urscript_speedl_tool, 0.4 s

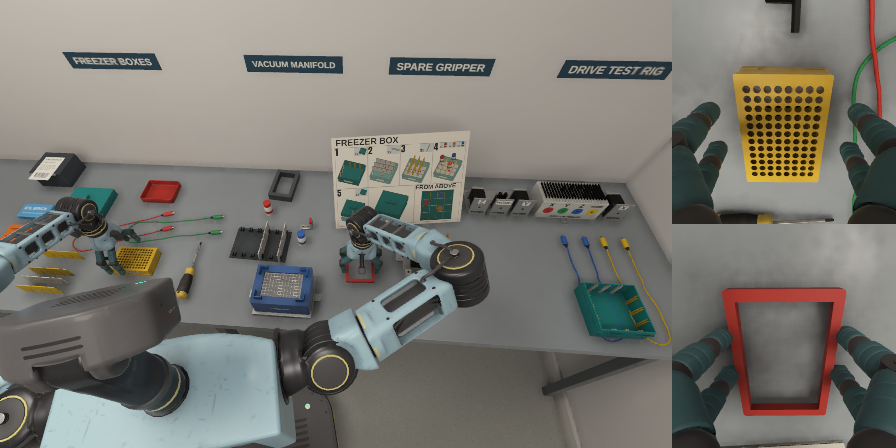R 50 918 498, 0 100 0, -100 0 3, 80, tips 19 -48 131, 19 49 131, -19 48 131, -19 -48 131. L -678 888 529, 0 100 0, 6 0 100, 100, tips 19 58 131, 19 -58 131, -19 -58 131, -19 58 131. Base. Camera 943, -2 82 58, 100 3 0

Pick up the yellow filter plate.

speedl(in_tool([0.001, -0.001, -0.164, 0.00, 0.00, 0.00]), a=5) # right
rq_move(107) # right
set_thumb([0.000, 0.000, 0.000]) # right
set_index([0.000, 0.000, 0.000]) # right
set_middle([0.000, 0.000, 0.000]) # right
set_ring([0.000, 0.000, 0.000]) # right
speedl(in_tool([-0.001, 0.001, 0.045, 0.01, 0.00, 0.00]), a=5) # left
rq_move(84) # left
set_thumb([0.000, -0.033, 0.000]) # left
set_index([0.000, 0.031, 0.001]) # left
set_middle([0.000, 0.028, 0.001]) # left
set_ring([0.000, -0.029, 0.001]) # left
set_base([0.000, 0.000, 0.000])
